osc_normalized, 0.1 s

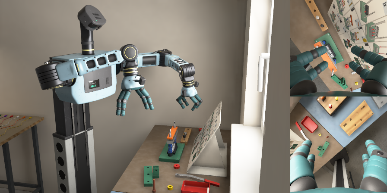R 513 -198 1192, 16 -6 -98, -34 -94 0, 112, tips 19 -66 131, 19 66 131, -19 66 131, -19 -66 131. L 443 360 1040, 1 17 -99, 100 -8 -1, 46, tips 19 32 118, 19 -31 117, -19 -31 117, -19 31 117. Base. Camera 1299 -1157 1581, -59 77 -26, 80 60 -2

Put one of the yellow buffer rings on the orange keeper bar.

[0.000, 0.000, 0.000, 0.000, 0.000, 0.000, -1.00, 0.000, 0.000, 0.000, 0.000, 0.000, 0.000, 0.000, 0.000, 0.000, 0.000, 0.000, 0.000, 0.000, 0.000, 0.000, 0.000, 0.000, 0.000, -0.91, 0.000, 0.041, 0.004, 0.000, -0.043, 0.001, 0.000, -0.043, 0.001, 0.000, 0.043, 0.001, 0.000, 0.000, 0.000]
